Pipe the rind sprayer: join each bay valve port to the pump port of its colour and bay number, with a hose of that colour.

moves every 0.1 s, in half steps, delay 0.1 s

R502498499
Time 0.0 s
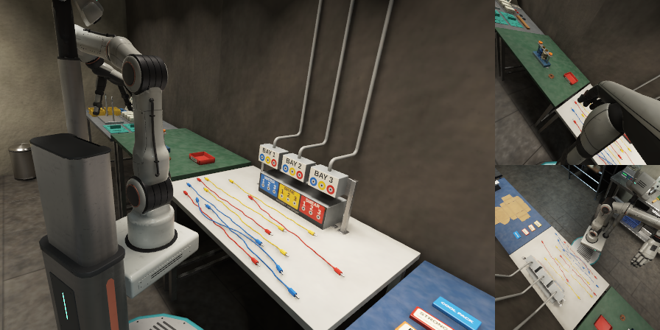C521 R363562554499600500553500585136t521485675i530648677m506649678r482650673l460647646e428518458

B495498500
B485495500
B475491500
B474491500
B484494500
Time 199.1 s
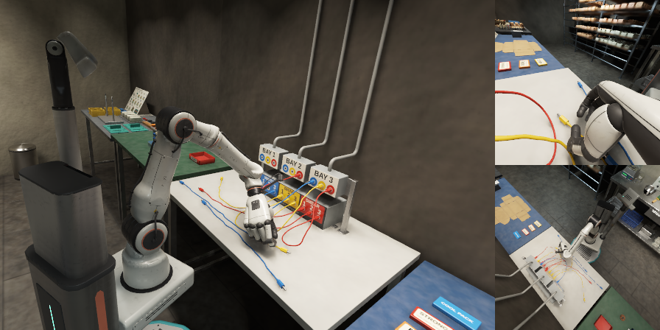C521 R541666484546588491482500402009t524545655i525589657m509561605r486557594l470555585e449554467

R520536497
R509530496t500502500i500497500
R503520497t500504500i501495500
R501514496t500504500i501495500
R499510498t500503500i501495500
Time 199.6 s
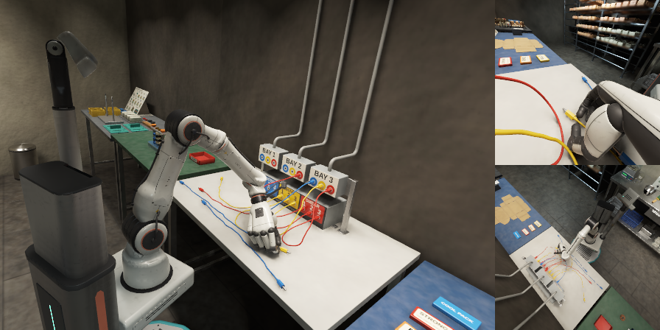C521 R544672483546588491481500402004t525548654i526584657m509561605r486557594l470555585e453556470

Ri500495500
Rt499502501i500495501
Rt498502501i500496501
Rt498503501i500496501
Rt498504500i500495500
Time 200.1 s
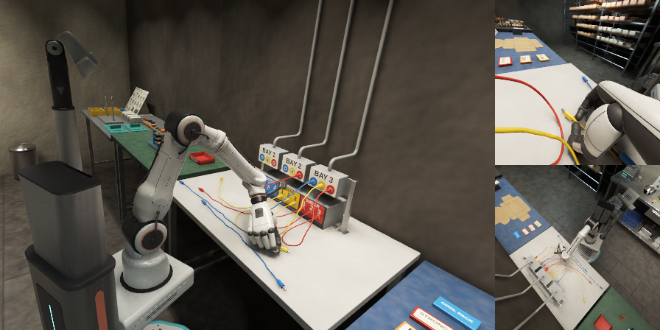C521 R544672483546588491482500402000t526551654i526577657m509561605r486557594l470555585e453556470

Rt498504500i500495500
R499506498t499504500i500501500
R499496498
R499484498t499504500
R500468500t499505500
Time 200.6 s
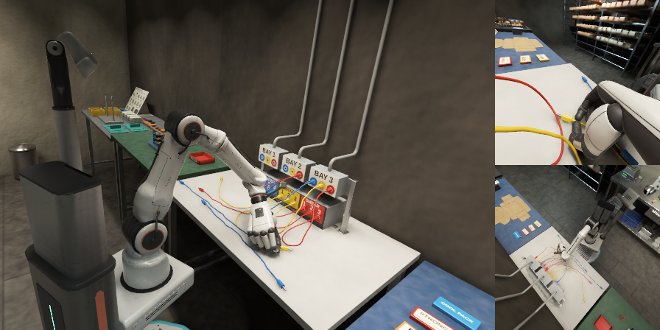C521 R544671483546588491482500402000t525554655i526578657m509562605r486557594l470555585e453556469

R500456506t499505500
R502454515t499505500
R503460518t499505499
R503476511500500500500t500506499
R501490504t500503498i501495498
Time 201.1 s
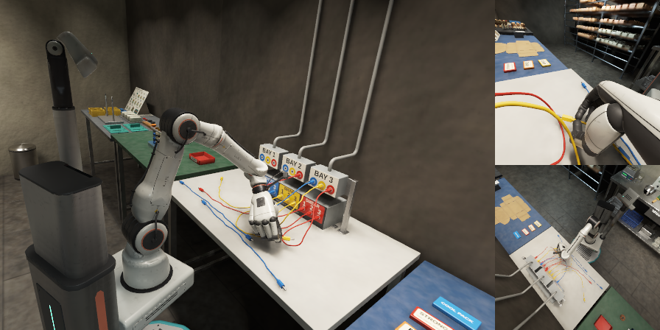C521 R544661486546588491482500402000t524559656i526580658m509562605r486557594l470555585e450554468

Rt500504497i501493497m500500497r500500498l501501498
Rm500500496r500500496l501501497
Rm500500496l501501497
R499494498500496500500m500500497r500501497l500500498
R495478496496488499500
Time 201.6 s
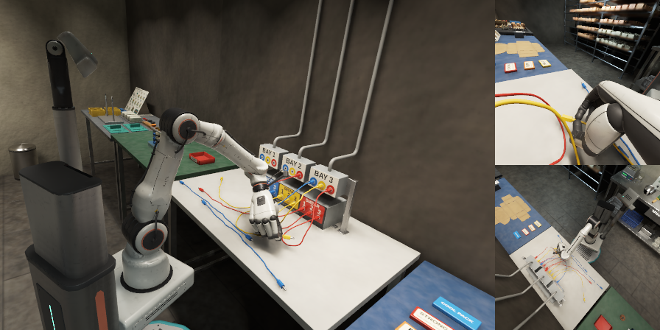C521 R544661486546588492483500401000t525558655i526578658m509562601r486558590l470556581e449554467

R488456497494482498500r499500500
R482428497494478498500m499500500
R481406501492474498500
R483398514490472497500m500500501
R488402534490472497500
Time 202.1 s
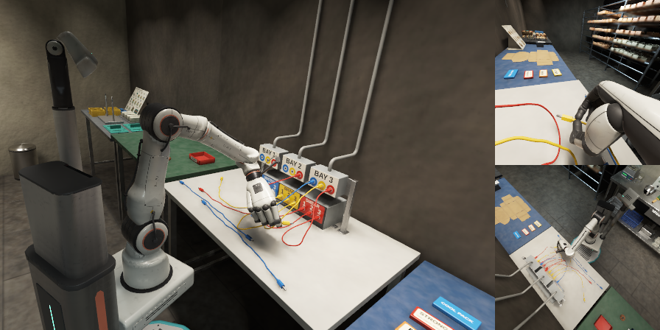C521 R541641488549587497505493400000t525558655i526578658m509562600r486557589l470556581e435550456

R496414557490472497500
R503430576493474496500
R511448593493476496500
R515464600492478498500
R517474607494480498500
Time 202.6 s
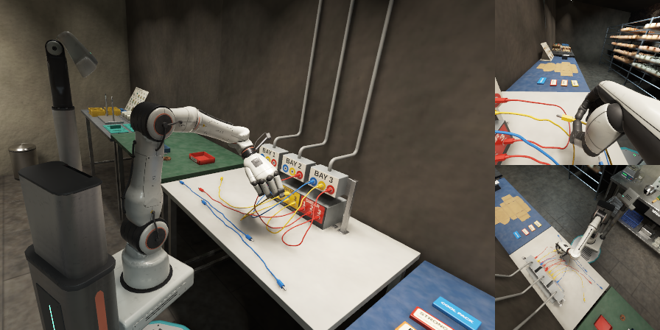C521 R542623509551586501528485405000t525558655i526578658m509562601r486557589l470556581e435550458

R515480606497480497500
R514484608497480497500
R514486608496480499500
R512488608496480499500
R514492604497480497500
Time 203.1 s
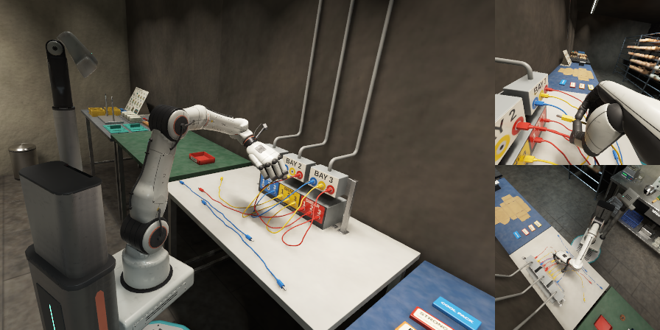C521 R546618538551586505544479413000t525558655i526578658m509562601r486557589l470556581e443554474

R515506592497480497500
R519518572497480497500
R518528545499486498500
R514528523501490498500
R508518509
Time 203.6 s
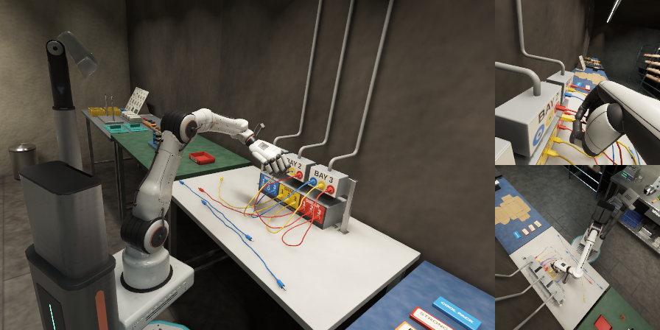C521 R550623555551585509555475420000t525558655i526578658m509562601r486557589l470556581e447559484

hold
hold
hold
R501500502
R504498507
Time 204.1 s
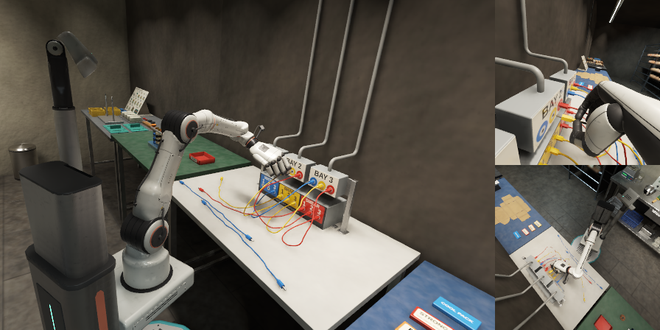C521 R551623556552585510556475421000t525558655i526578658m509562601r486557589l470556581e447559484

R508498509
R510498507
hold
hold
hold
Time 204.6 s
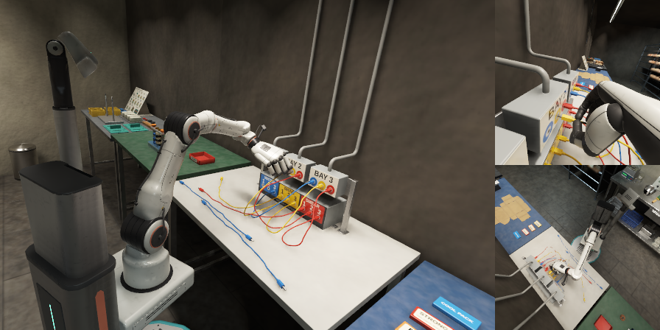C521 R552623558552585510556476421000t525558655i526578658m509562601r486557589l470556581e448560486

hold
hold
R505498504
R510500507
R514500510
R519498514
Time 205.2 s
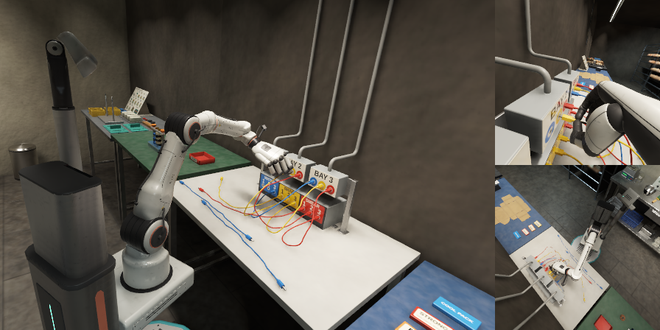C521 R554623559552585510555476420000t524558655i526578658m509562601r486557589l470556581e449562487

R522498517
R524496517
R519498514t503506497i501494497
R516498511i501493497m500500499
Rt503507497r500501499
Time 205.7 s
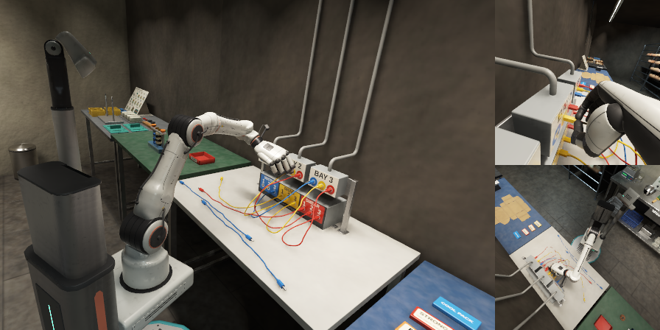C521 R556623561552585510555476420000t522558655i526579657m509562600r486558589l470556581e451564490

Ri501492496l501500499
Rm500500499
R510498507t503503498i501495497m500500501r500500501l501500500
R505498504t502495500i500501499m499500503r500500503l500500502
R504498501t502490501i499505500
R498496499t501490501i499506500m500500503r500500503l500500503
R488488499499492502500t501492501i499506501m500500503
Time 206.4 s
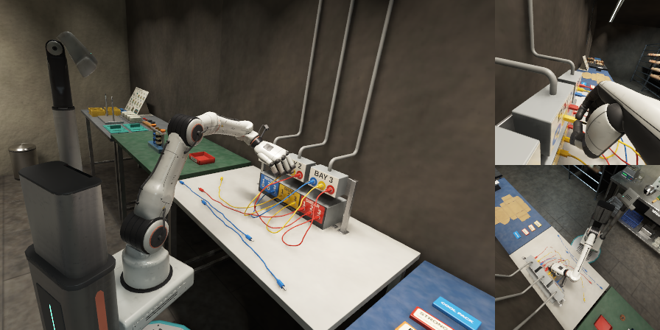C521 R556623561552585510555476420000t524552655i526581656m509562603r486558591l469556582e450563489

R471480500501482504500t500497500i499504501r500499502
R442482506501474504500t500500499i500501500l501500501
R418490518501470504500t500501500i500499500
R405502527500470506500
R403510532500470506500
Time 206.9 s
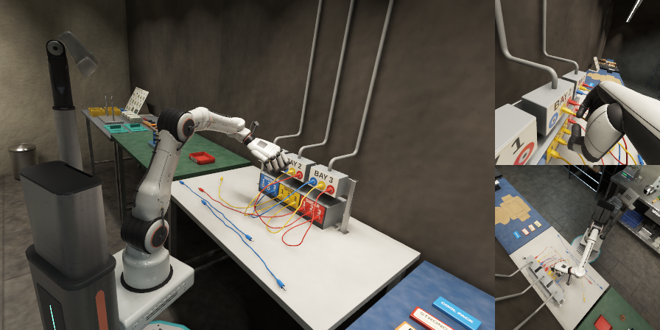C521 R542620565546586520571478433005t524548655i525586657m509562605r486557594l470556584e441555477

R403518532502468507500
R403522532502468509500
R404524530502468509500
R406526531500468506500
R408528531500468506500
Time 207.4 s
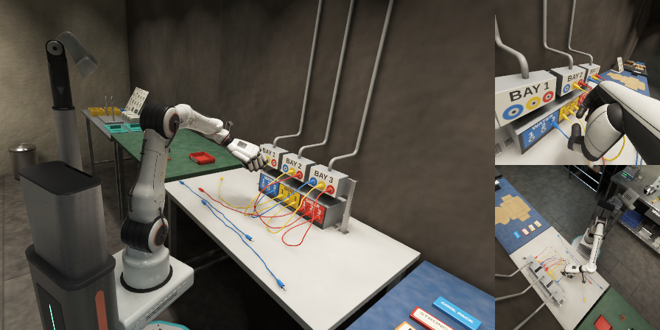C521 R514627575534588533588482457004t524548655i525585657m509562605r486557594l470556585e433551468

R407530533502468509500
R406532531502466509500
R406532529502464509500
R406532529502466509500
R408530530502466509500
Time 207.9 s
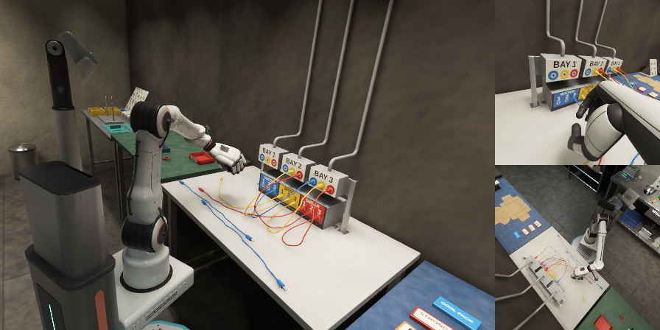C521 R488635584518589541598487486004t524548655i525585657m509562605r486557594l470556585e429550462

R408532531500466508500
R408532531500466508500
R408530531502466509500
R408530531502466509500
R408532531502468507500
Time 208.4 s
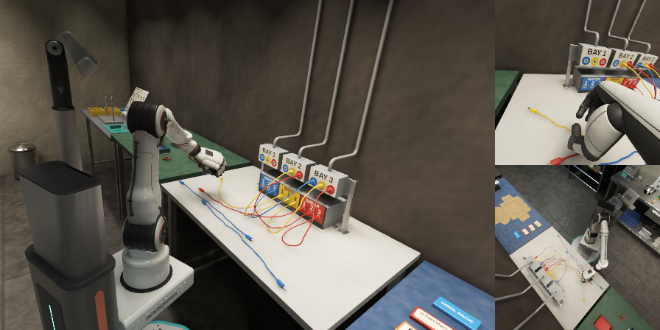C521 R461644594499590544598493517004t524548655i525585657m509562605r486557594l470556585e427550461

R407536533500468506500
R411538535500470508500
R417540534502470509500
R427544531502470507500
R440546526502472507500
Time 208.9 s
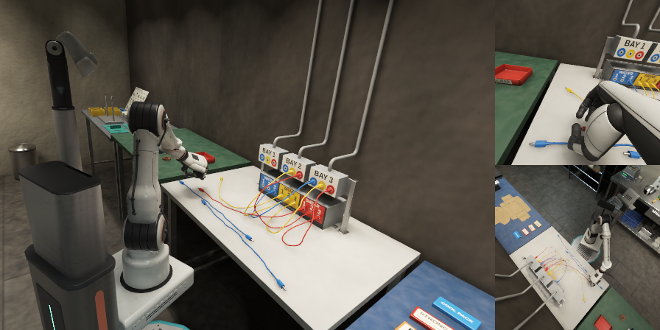C521 R436655603482589541590498544004t524548655i525585657m509562605r486557594l470556585e425551469

R461544520502476507500
R480536513501482504500
R494518507501490502500
R499504502
R502498499
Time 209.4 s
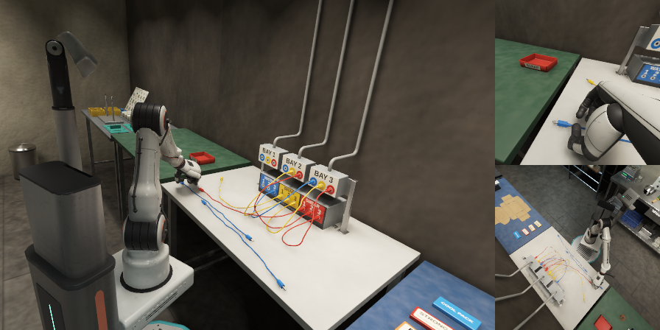C521 R427664607473589538581500558004t524548655i525585657m509562605r486557594l470556585e425553474

hold
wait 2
R502498499
R505496497
hold
hold
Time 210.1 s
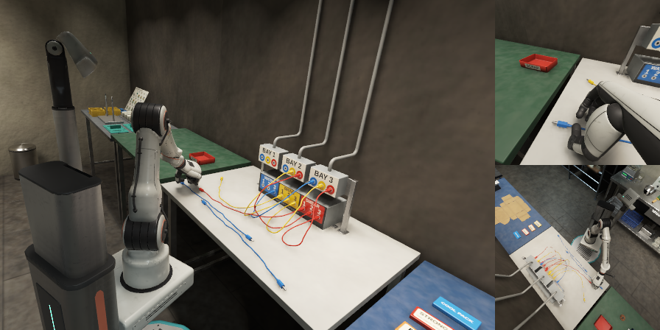C521 R428664607473588538582500558004t524548655i525585657m509562605r486557594l470556585e425553474

hold
R494514507
R488528513
R488534511
R494528507t500502500i500497500
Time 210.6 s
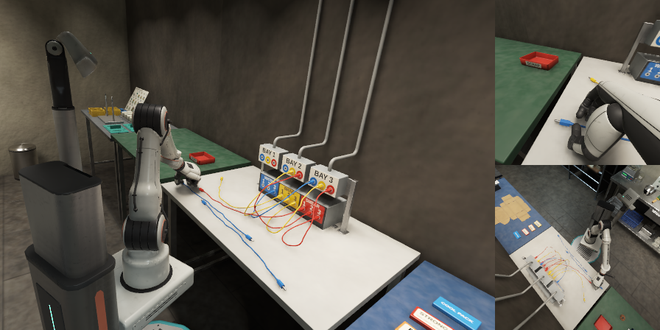C521 R426669609473589538581500558004t524548655i525585657m509562605r486557594l470556585e425554478

R498522501t500505500i500495500
R498514499i501494500
Rt500503500i501495500
R501508496t500502500i501495500
Rt499502500i500495500
